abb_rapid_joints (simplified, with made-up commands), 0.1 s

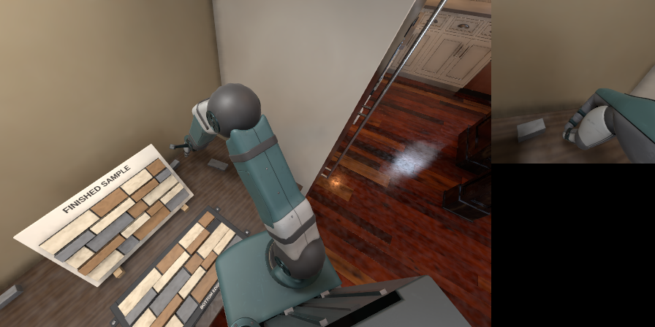R joints -19 37 107 -6 35, 632 228 908, 5 38 -92, 99 -15 -1, 0, tips 15 40 124, 18 52 125, 6 44 68. Torso joints 629. Base. Camera 10 148 1573, 57 -20 -80, -33 -94 0
MoveAbsJ [-18.8,37.1,106.9,-5.7,35.2], v10, fine, tool0;
g_MoveTo 0.0;
Set_thumb [14.8,39.9,123.6];
Set_index [17.5,51.5,125.3];
Set_middle [6.3,43.9,68.4];
Set_torso [629.1];
Set_base [0.0,0.0,0.0];

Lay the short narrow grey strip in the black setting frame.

MoveAbsJ [-19.7,39.5,101.7,1.1,42.3], v300, fine, tool0;
g_MoveTo 0.1;
Set_thumb [15.1,43.4,122.4];
Set_index [18.1,49.2,124.5];
Set_middle [6.3,43.9,67.8];
Set_base [0.1,0.0,0.0];
